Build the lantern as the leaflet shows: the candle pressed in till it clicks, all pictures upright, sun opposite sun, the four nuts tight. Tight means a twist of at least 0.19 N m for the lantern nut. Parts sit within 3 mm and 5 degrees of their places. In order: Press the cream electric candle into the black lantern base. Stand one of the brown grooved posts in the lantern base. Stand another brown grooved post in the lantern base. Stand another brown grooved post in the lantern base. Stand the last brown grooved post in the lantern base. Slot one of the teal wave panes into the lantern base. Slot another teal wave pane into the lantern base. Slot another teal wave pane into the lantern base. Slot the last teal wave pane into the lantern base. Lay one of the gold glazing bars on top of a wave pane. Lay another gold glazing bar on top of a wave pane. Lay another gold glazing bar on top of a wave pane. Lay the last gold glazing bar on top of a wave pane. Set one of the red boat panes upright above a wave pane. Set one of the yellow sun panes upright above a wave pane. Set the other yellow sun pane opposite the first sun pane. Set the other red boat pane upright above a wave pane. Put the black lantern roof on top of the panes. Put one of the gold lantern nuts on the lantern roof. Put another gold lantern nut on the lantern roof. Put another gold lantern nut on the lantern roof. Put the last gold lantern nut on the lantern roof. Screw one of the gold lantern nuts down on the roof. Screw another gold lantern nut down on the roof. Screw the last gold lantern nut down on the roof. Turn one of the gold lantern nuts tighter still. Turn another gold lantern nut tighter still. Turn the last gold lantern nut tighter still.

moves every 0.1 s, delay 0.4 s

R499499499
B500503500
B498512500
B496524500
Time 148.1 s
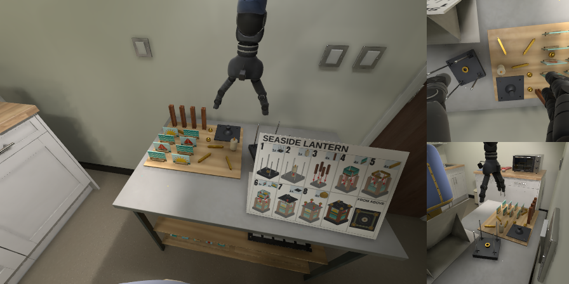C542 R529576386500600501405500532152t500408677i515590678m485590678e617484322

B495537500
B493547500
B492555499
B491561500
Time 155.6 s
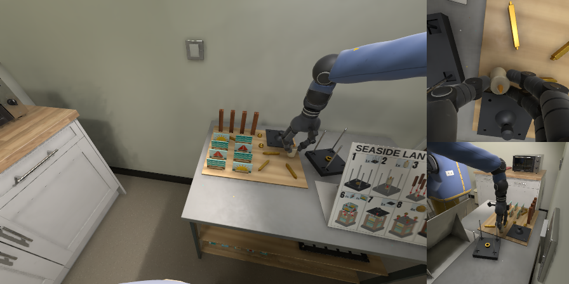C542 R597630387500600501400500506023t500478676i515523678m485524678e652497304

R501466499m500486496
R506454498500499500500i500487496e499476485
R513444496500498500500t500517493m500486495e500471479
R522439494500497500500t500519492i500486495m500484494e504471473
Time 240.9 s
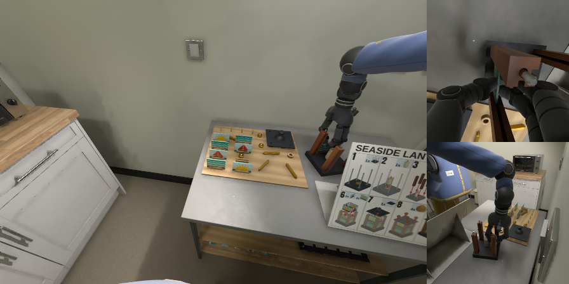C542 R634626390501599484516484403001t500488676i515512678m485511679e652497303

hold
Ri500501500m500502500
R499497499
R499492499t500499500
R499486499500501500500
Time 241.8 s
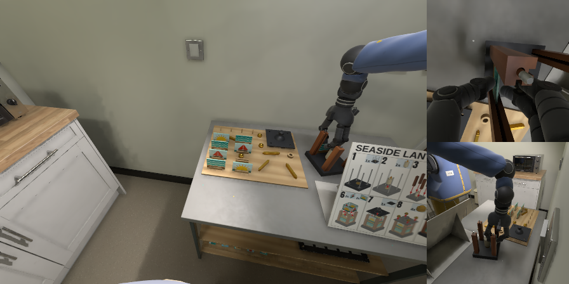C542 R634624389501599484515484402009t500484676i515515678m485515679e652496302

R496450499506500501500
R491458501504501501500
R476471505502503500500
R461482508501504500500
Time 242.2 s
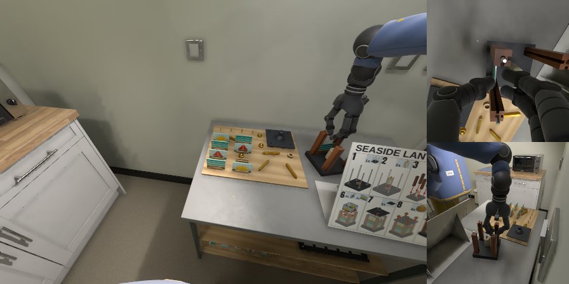C542 R634604389500600493516493401009t500484676i515515678m485515679e655487292

R447492510501505500500e482497519
R441499511501506500500
R438505511501506500500
R438510512501506500500
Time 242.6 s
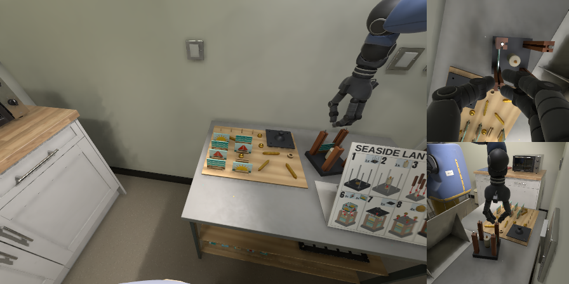C542 R626594391499600496512496401009t500484676i515515678m485515679e653481291

R439513512501506500500e476510531
R439515511501506500500
R439516511501506500500
R440518511501506500500
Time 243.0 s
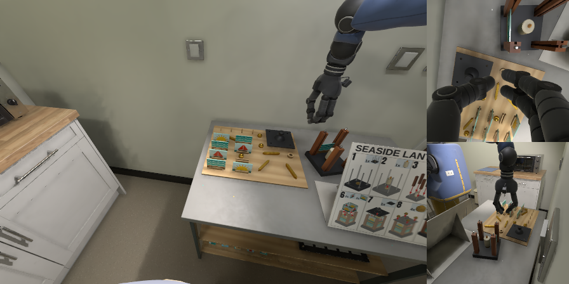C542 R601596396500600498504498400009t500484676i515515678m485515679e644482301

R441519511501506500500e471516531
R441522511501505500500e470517530
R443524511502505500500e469520530
R446526510502505501500e470523529
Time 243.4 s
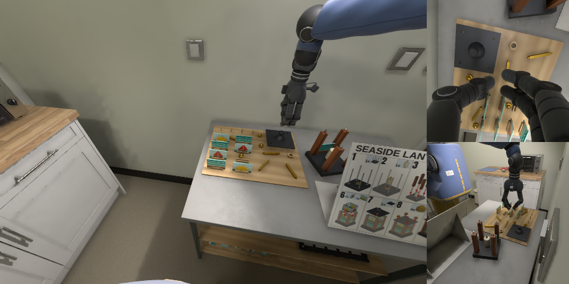C542 R576603402500600498495498400009t500484676i515515678m485515679e633487314

R454525508502505501500e474522525
R464524506501504500500
R478519503
R489513501
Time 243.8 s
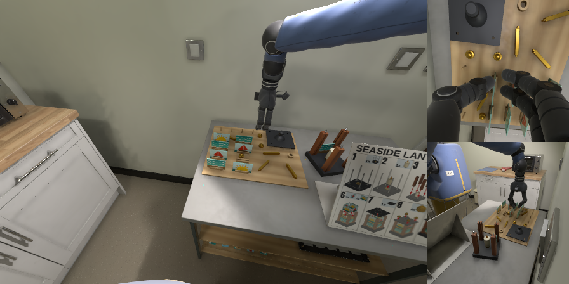C542 R553613406500600500487500401009t500484676i515515678m485515679e619493326

R496506500501500501500
R498502499
hold
hold
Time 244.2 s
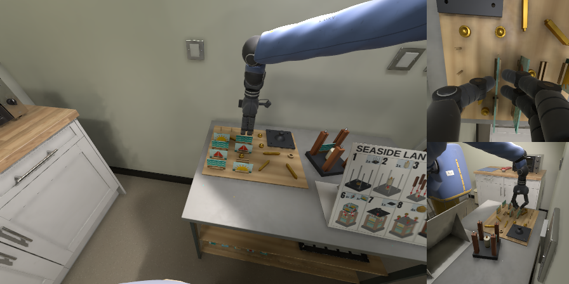C542 R543622408501600500483500401009t500484676i515515678m485515679e613499332

R498506500t500497500i500502500m500502499
R499514500
R499518499i500502500m500502500
R499515499
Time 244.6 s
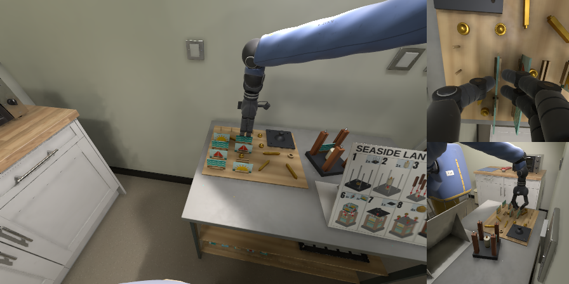C542 R542623408500600501483501401009t500484676i515515678m485515679e613500332

R499509499
hold
hold
hold
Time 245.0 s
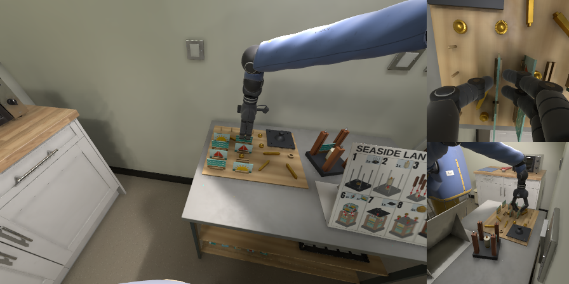C542 R542630408500600501483501401014t500481676i515517678m485517678e613504334

Rt500505500i500495500m500495500
hold
Rt500505500i500495500m500494500
Rt500505500i500494500m500494500
Rt500505500i500494500m500494500
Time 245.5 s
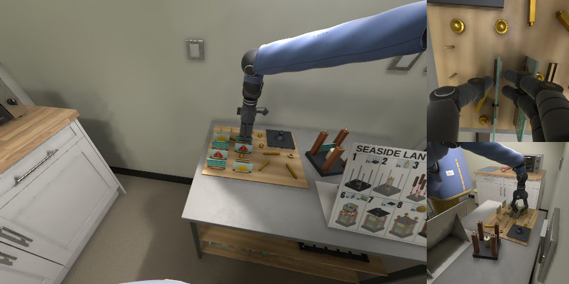C542 R542630409500600501483501401010t500483676i515515678m485515678e614505334

Rt500501500i500499500m500499500
Rt500505497i500496497m500496497
Rt500510495i500493496m500492496
Rt500513493i500490495m500490495
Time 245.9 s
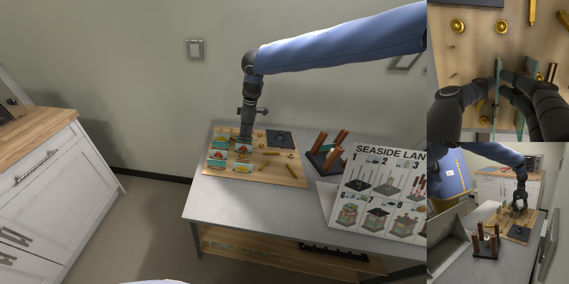C542 R542630409500600501483501401001t500487677i515511679m485511679e614505334

Rt500512494
R499495499t500512495i500490496m500490496
R499489499
R501480498
R504471498500501500500e501484493
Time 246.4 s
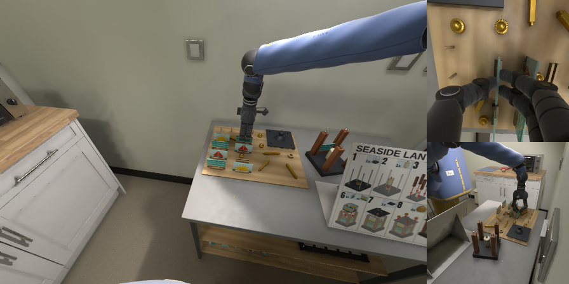C542 R542631408500600501483501401000t500488676i515510678m485510678e614505334

R513463496500505500500
R525456492500509500500
R538455488499513500500
R547459486499516501500
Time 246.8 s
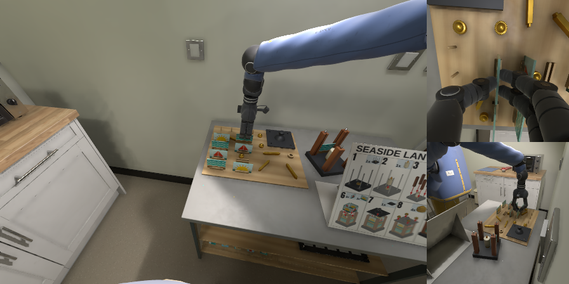C542 R543625408500600501483501401000t500488676i515510678m485510678e614500332

R552465485499519501500e536486470
R554469485499520501500e529476466
R555471484499520500500e527476465
R556474483499520500500e531487466
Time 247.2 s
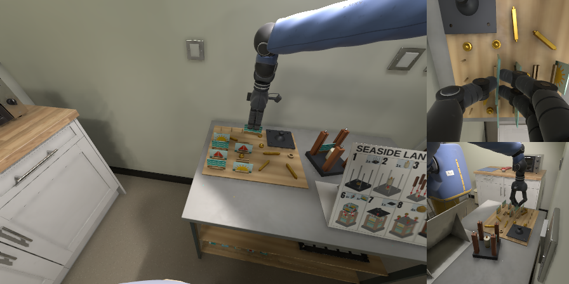C542 R558606404499600501466501406000t500488676i515510678m485510678e627492321

R558477483499520500500e534496467
R559480483499520501500e533500468
R560482483498521501500e529497467
R560484482498521500500e521489466
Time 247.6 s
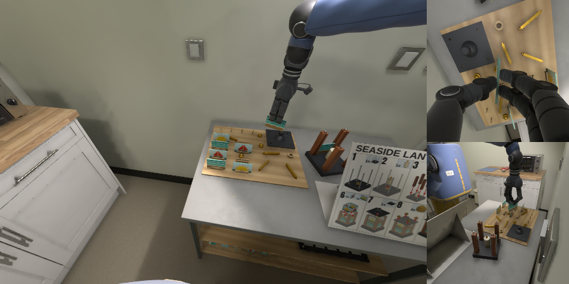C542 R578596398498600501443500418000t500488676i515510678m485510678e640483305

R559485482499521500500e520491468
R559487482499521500500e524500470
R561492483499521500500e525508473
R562498483498521500500e524511475
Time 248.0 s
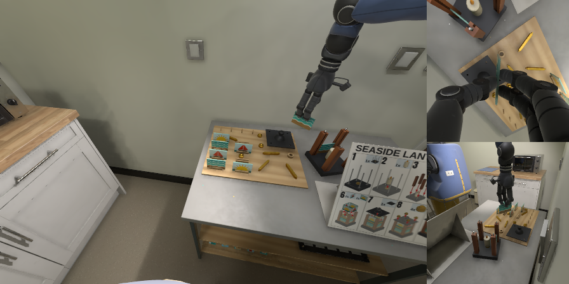C542 R603588391496600501421497438000t500488676i515510678m485510678e653480290

R555503484498520500500e521513479
R546509486499517500500e519515484
R530514490499511499500
R515514495500506499500
